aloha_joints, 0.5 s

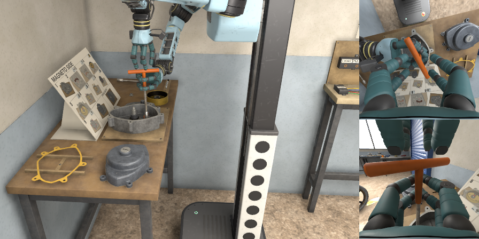R joints 53 42 -114 97 -127 -39 -96, 368 26 1059, 27 96 0, 96 -27 1, 0, tips 19 -4 130, 19 6 130, -19 5 131, -19 -5 131. L joints 101 20 -110 113 -86 72 168, 362 13 1138, 0 0 -100, 22 98 0, 41, tips 19 28 131, 19 -29 131, -19 -28 131, -19 28 131. Torso joints 922. Base. Camera 157 1164 1520, 5 -88 -47, -100 -6 0
[1.768, 0.343, -1.912, 1.971, -1.505, 1.248, 2.934, 0.36, 0.019, 0.028, 0.131, 0.019, -0.029, 0.131, -0.019, -0.028, 0.131, -0.019, 0.028, 0.131, 0.917, 0.730, -1.990, 1.696, -2.224, -0.688, -1.672, 0.00, 0.019, -0.004, 0.130, 0.019, 0.006, 0.130, -0.019, 0.005, 0.131, -0.019, -0.005, 0.131, 0.922, 0.000, 0.000, 0.000]

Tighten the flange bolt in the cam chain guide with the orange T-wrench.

[1.726, 0.324, -1.949, 1.947, -1.555, 1.214, 2.935, 0.31, 0.019, 0.024, 0.131, 0.019, -0.024, 0.131, -0.019, -0.023, 0.131, -0.019, 0.024, 0.131, 0.917, 0.730, -1.990, 1.697, -2.224, -0.688, -1.672, 0.00, 0.019, 0.011, 0.123, 0.019, -0.015, 0.118, -0.019, -0.018, 0.117, -0.019, 0.018, 0.117, 0.922, 0.000, 0.000, 0.000]
